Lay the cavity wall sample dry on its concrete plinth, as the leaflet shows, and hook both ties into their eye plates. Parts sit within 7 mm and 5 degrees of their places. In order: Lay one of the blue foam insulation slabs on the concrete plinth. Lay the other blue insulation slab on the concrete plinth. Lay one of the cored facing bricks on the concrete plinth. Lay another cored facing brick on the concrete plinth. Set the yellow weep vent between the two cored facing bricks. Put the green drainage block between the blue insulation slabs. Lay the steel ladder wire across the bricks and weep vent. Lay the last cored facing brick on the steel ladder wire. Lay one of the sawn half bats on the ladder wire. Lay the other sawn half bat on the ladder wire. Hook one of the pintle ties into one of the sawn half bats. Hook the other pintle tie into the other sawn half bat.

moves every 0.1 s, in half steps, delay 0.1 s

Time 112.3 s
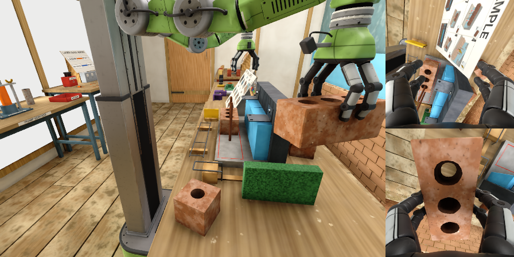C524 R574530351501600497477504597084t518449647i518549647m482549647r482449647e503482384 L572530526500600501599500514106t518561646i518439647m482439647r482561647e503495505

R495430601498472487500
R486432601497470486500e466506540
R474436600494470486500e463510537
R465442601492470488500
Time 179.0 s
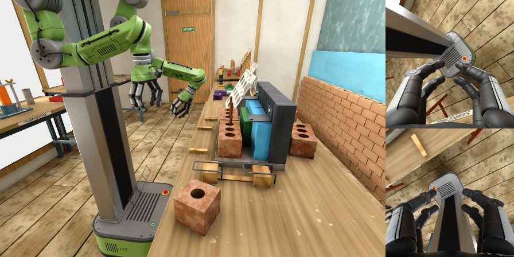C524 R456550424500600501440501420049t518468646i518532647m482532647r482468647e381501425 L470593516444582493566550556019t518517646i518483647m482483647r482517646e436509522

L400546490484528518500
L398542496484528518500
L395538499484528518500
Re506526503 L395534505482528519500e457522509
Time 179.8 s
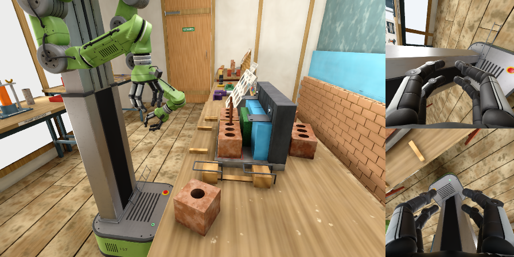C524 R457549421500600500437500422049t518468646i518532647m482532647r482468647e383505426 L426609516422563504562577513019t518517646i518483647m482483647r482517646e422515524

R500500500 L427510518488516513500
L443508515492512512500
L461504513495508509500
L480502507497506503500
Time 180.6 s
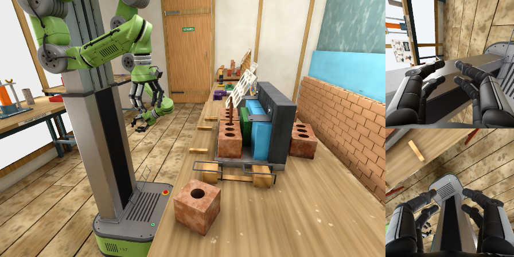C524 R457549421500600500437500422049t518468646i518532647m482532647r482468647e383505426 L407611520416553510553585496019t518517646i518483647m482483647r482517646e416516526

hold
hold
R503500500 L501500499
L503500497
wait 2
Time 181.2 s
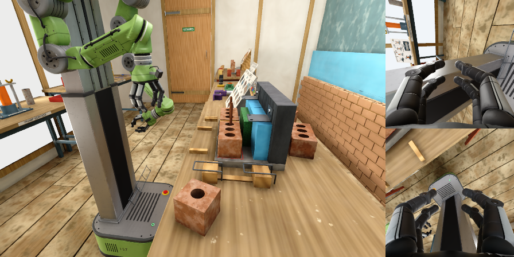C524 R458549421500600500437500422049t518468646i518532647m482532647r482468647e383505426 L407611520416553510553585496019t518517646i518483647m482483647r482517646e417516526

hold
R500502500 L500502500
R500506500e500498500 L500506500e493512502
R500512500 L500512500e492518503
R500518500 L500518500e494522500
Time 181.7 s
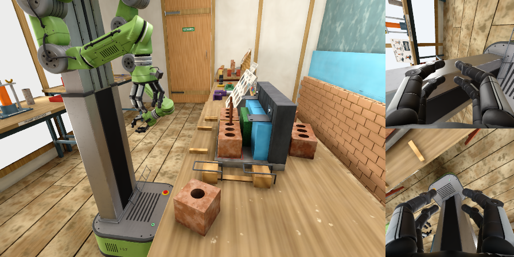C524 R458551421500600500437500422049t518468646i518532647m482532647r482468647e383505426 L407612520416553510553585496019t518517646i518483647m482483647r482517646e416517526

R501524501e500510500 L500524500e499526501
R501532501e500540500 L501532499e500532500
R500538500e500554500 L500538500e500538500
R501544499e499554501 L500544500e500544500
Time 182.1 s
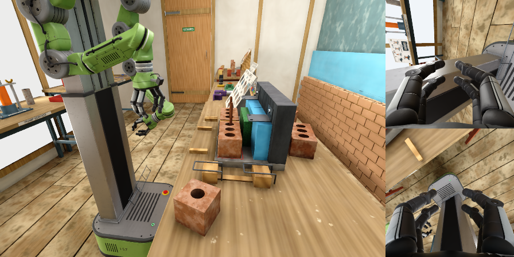C524 R458556422500600500437500422049t518468646i518532647m482532647r482468647e383510426 L407618520416553510553585496019t518517646i518483647m482483647r482517646e416522526

R500548500e499550501 L500548500e497550500
R500554500e499554501 L500554500e500554500
R500560500e497554500 L500560500e507554498
R500560500e497552500 L500560500e508552497
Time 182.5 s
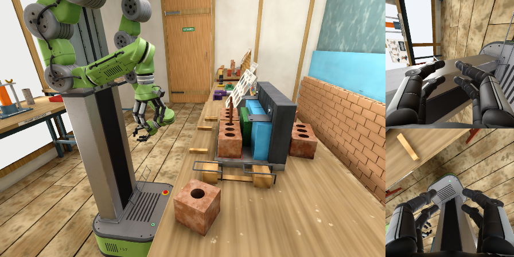C524 R458569421500600500437500422049t518468646i518532647m482532647r482468647e383524426 L407631520416553510553585496019t518517646i518483647m482483647r482517646e417536526

R500552500e497550500 L501552501e504550498
R500546500e499548501 L503546500e497546500
R500544500e500546500 L500544500e496546502
R500544500e500546500 L497544500e496544502
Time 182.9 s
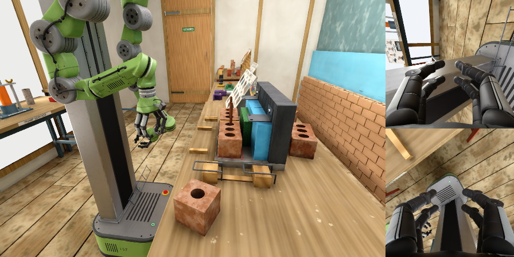C524 R458578421500600500437500422049t518468646i518532647m482532647r482468647e383532426 L408640520416553510553585496019t518517646i518483647m482483647r482517646e417543526

R500544500e499546501 L500544500e499544501
R500546500e499546501 L500546500e500544500
R500548500e499546501 L500548500e501546499
R500544500e500544500 L500544500e499544501
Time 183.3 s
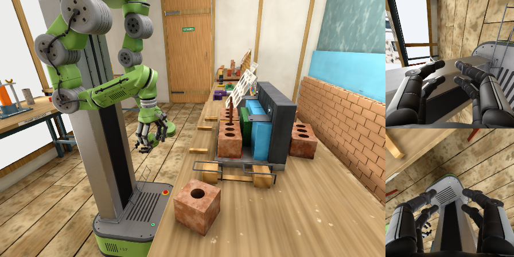C524 R458590421500600500437500422049t518468646i518532647m482532647r482468647e383544426 L407651520416553510553585496019t518517646i518483647m482483647r482517646e417555526

R500544500e500544500 L501544499e500544500
R500542500e500544500 L500542500e499544501
R500546500e500546500 L500546500e500546500
R501546501e500546500 L500548500e500546500
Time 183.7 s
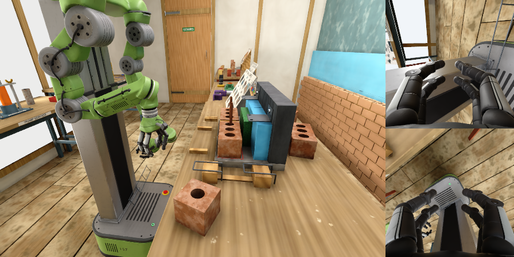C524 R458598421500600500437500422049t518468646i518532647m482532647r482468647e383551426 L407659520416553510553585496019t518517646i518483647m482483647r482517646e417563526

R500546500e500546500 L500546500e500546500
R501544499e499546501 L500544500e500544500
R501542499e499544501 L500542500e497544500
R500544500e500544500 L500544500e500544500
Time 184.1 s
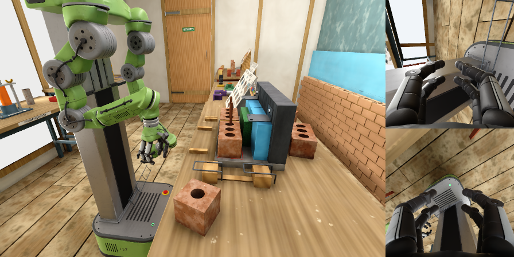C524 R458607421500600500437500422049t518468646i518532647m482532647r482468647e383561426 L407669520416553510553585496019t518517646i518483647m482483647r482517646e417572526

R500544500e499544499 L500542500e497544500
R500544500e500546500 L500544500e500544500
R500544500e500544500 L500544500e500544500
R500544500e499544501 L500546500e500544500
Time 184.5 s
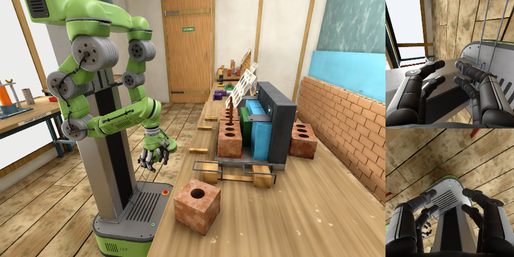C524 R458617421500600500437500422049t518468646i518532647m482532647r482468647e383570426 L407679520416553510553585496019t518517646i518483647m482483647r482517646e417582526

R500544500e500544500 L500544500e500544500
R500544500e500544500 L500542500e500544500
R500542500e500544500 L500542500e497542500
R500542500e500544500 L500544500e500544500
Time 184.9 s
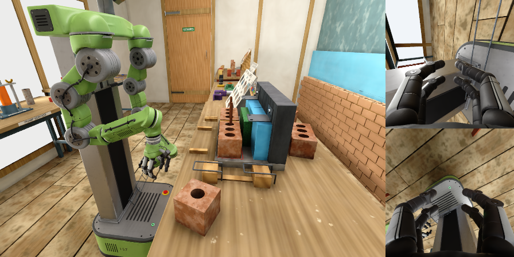C524 R458627421500600500437500422049t518468646i518532647m482532647r482468647e383582426 L407689520416553510553585496019t518517646i518483647m482483647r482517646e417593526

R500544500e500544500 L500544500e500544500
R501544501e500544500 L500542500e500544500
R501544501e500544500 L500542500e500544500
R500542500e499542501 L500542500e500542500
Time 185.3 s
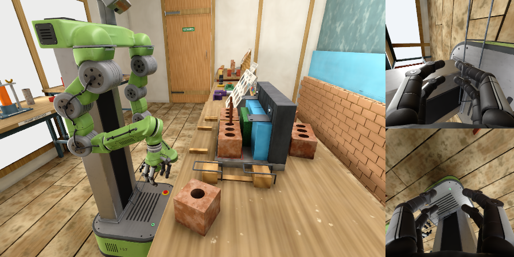C524 R458635422500600500437500422049t518468646i518532647m482532647r482468647e383589426 L407697520416553510553585496019t518517646i518483647m482483647r482517646e417600526

R500542500e499542501 L500542500e500542500
R500540500e499542501 L500542500e500542500
R500538500e500542500 L500540500e497542500
R500532500e500538500 L500532500e493538502
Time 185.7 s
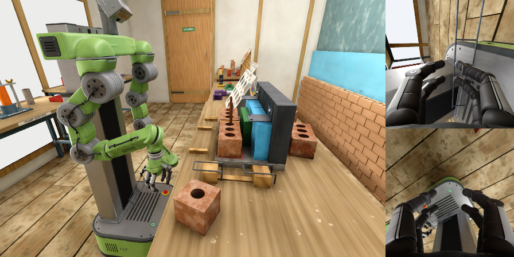C524 R458644421500600500437500422049t518468646i518532647m482532647r482468647e383598426 L407706520416553510553585496019t518517646i518483647m482483647r482517646e417609526

R500526500e501534501 L500526500e490532502
R500520500e500524500 L500520500e494524500
R500514500e500514500 L501512499e499516501
L500506500e500506500
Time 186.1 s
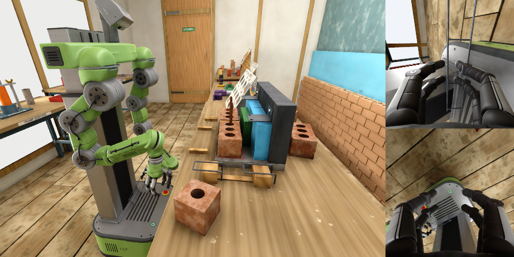C524 R458649422500600500437500422049t518468646i518532647m482532647r482468647e383605426 L407711520416553510553585496019t518517646i518483647m482483647r482517646e416616526

Le500502500
hold
hold
L487504502499498501500
L473510503497496500500
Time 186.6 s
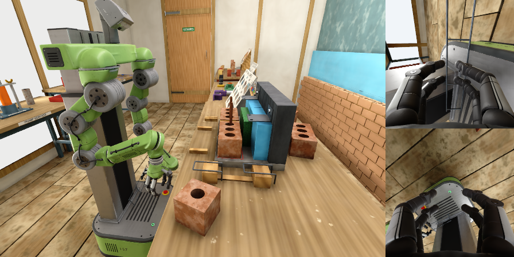C524 R458649422500600500437500422049t518468646i518532647m482532647r482468647e383605426 L407712520416553510553585496019t518517646i518483647m482483647r482517646e415617526

L465512503497496500500
L468512503497496500500
L470512503
L476514503
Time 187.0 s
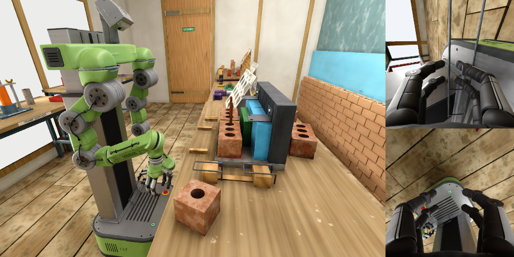C524 R458650422500600500437500422049t518468646i518532647m482532647r482468647e383605426 L400714521415553506553585496019t518517646i518483647m482483647r482517646e412617526

L480512504
L485510502
L492506500
hold
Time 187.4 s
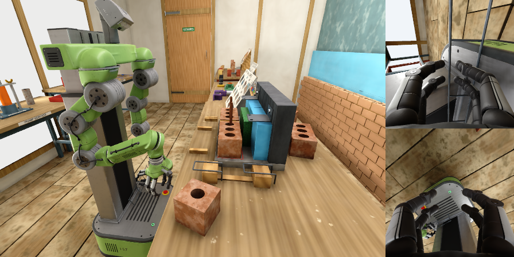C524 R458650422500600500437500422049t518468646i518532647m482532647r482468647e383605426 L396716521415553506553585496019t518517646i518483647m482483647r482517646e412617527

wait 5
Lt500496501i500506500m500506500r500495500
hold
Lt500496500i500506500m500506500r500495500
Lt500494500i500506500m500506500r500495500
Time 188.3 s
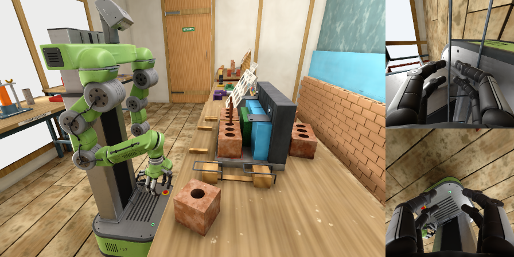C524 R458650422500600500437500422049t518468646i518532647m482532647r482468647e383605426 L396716521415553506553585496013t518515647i518486647m482487647r482514647e411617527

Lt500494500i500506500m500506500r500495500
Lt500495500i500506500m500506500r500495500
Lt500494500i500501499m500501499r500495500
Lt500496498i500508496m500508496r500494497
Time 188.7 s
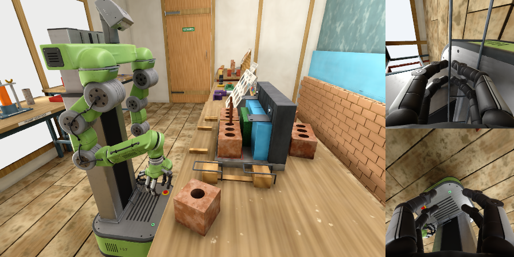C524 R458650422500600500437500422049t518468646i518532647m482532647r482468647e383605426 L396716521415553506553585496002t518509647i518491648m482492648r482509647e411617527

Lt500487493i500520489m500520489r500482490
Lt500481488i500530482m500530482r500473483
Lt500478487i500532480m500529481r500473482
Lt500480488i500528482
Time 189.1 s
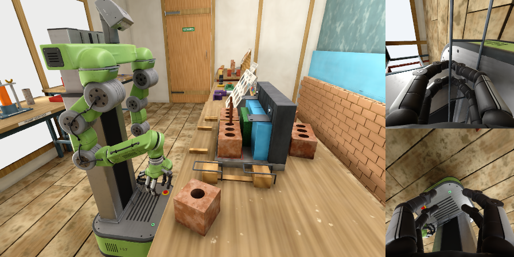C524 R458650422500600500437500422049t518468646i518532647m482532647r482468647e383605426 L396716521415553506553585496000t518504645i518498644m482496646r482506645e411617527

Lr500470481
Li500529481
L503498500
L508492500
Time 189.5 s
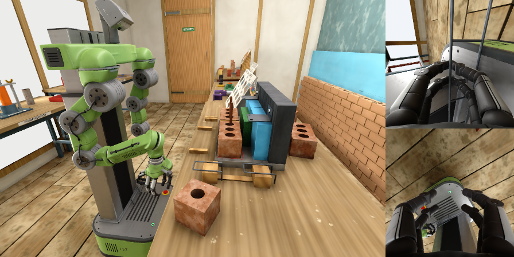C524 R458650422500600500437500422049t518468646i518532647m482532647r482468647e383605426 L396716521415553506553585496000t518505646i518498645m482496646r482506645e411617527

L515486498
L518482498
L522480496
L524478497
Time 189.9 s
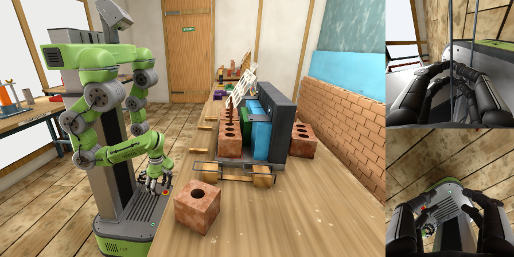C524 R458650422500600500437500422049t518468646i518532647m482532647r482468647e383605426 L400713521416553506553585496000t518506646i518497645m482496646r482506645e411616527

L527476497
L524476497
L524480497
L521482498
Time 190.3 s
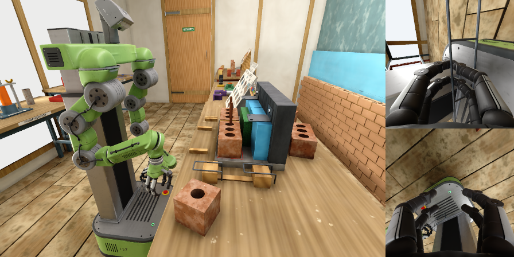C524 R458650422500600500437500422049t518468646i518532647m482532647r482468647e383605426 L404709520416553506553585496000t518507646i518497645m482496646r482506645e411615526

L515486498
hold
hold
hold
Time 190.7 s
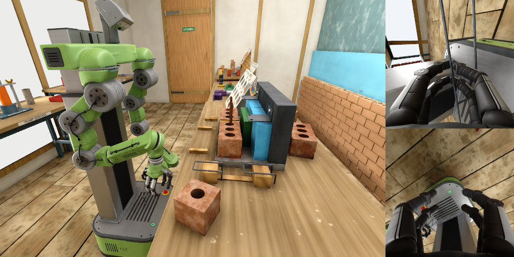C524 R458650422500600500437500422049t518468646i518532647m482532647r482468647e383605426 L408706520416553506553585496000t518507646i518497645m482496646r482506645e411615526

hold
hold
hold
hold
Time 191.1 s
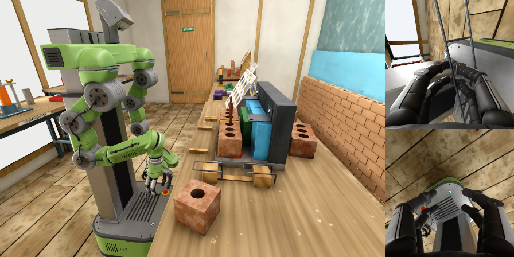C524 R458650422500600500437500422049t518468646i518532647m482532647r482468647e383605426 L407706520415553506553585496000t518507646i518497645m482496646r482506645e412615526

R500498500 L500498500
R500494500 L501492501
R500488500e499486501 L501486501e503484500
R500480500e499478501 L500480500e506476500
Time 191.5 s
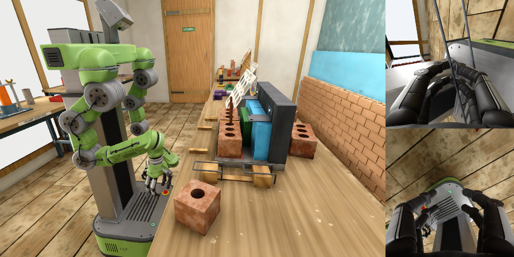C524 R458649422500600500437500422049t518468646i518532647m482532647r482468647e383605426 L408706520415553506553585496000t518507646i518497645m482496646r482506645e411615526

R501474499e499472501 L499474499e504470501
R501468499e499468501 L500468500e499468501
R500460500e500460500 L500460500e499462501
R500456500e500456500 L500454500e499456501
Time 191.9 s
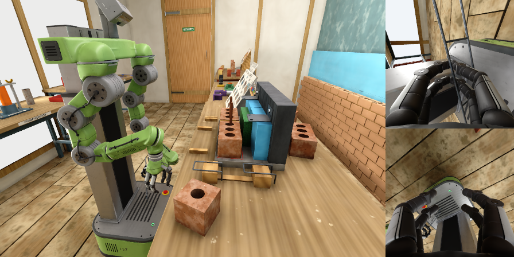C524 R458644421500600500437500422049t518468646i518532647m482532647r482468647e383600426 L408700520415553506553585496000t518507646i518497645m482496646r482506645e412609526

R500450500e500454500 L500450500e499452501
R500444500e500450500 L500444500e496450502
R500444500e500450500 L500444500e496450502
R500452500e500452500 L500450500e499452501
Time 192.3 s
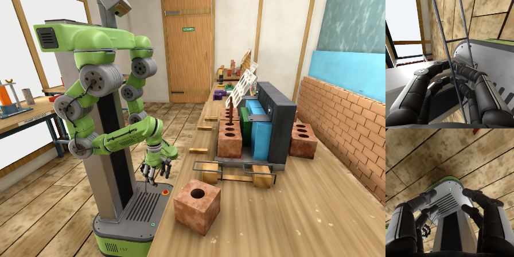C524 R458633421500600500437500422049t518468646i518532647m482532647r482468647e384590426 L408690520415553506553585496000t518507646i518497645m482496646r482506645e411599526

R501454501e500454500 L500452500e500454500
R500454500e500454500 L500454500e503454500
R500452500e500454500 L500452500e500452500
R501452499e500454500 L500452500e500454500
